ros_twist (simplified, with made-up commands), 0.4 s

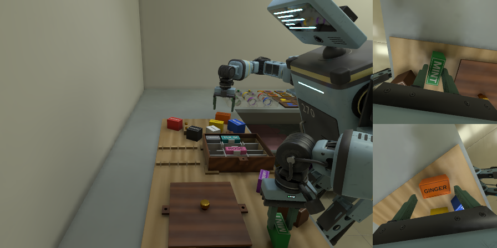R 388 -404 97, 0 0 -100, -93 37 0, 92. L 401 396 62, 0 0 -100, 99 -11 0, 34. Base. Camera 663 809 511, -5 -92 -39, -100 5 2

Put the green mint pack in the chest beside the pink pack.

right_twist: {linear: {x: 0.000, y: 0.000, z: 0.000}, angular: {x: 0.00, y: 0.00, z: 0.00}}
right_gripper: {position: 0.092}
left_twist: {linear: {x: 0.002, y: 0.000, z: -0.001}, angular: {x: 0.00, y: 0.00, z: 0.00}}
left_gripper: {position: 0.030}
cmd_vel: {linear: {x: 0.000, y: 0.000}, angular: {z: 0.000}}
